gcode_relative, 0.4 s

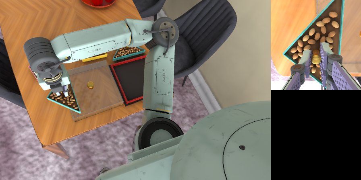R 522 244 895, 1 1 -100, 7 -100 -1, 14. Base. Camera 236 164 1544, 30 -29 -91, -31 -93 19

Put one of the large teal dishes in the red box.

G91 G1 X12.6 Y-104.7 Z0.4 A0.0 B0.0 C0.0 S0.4
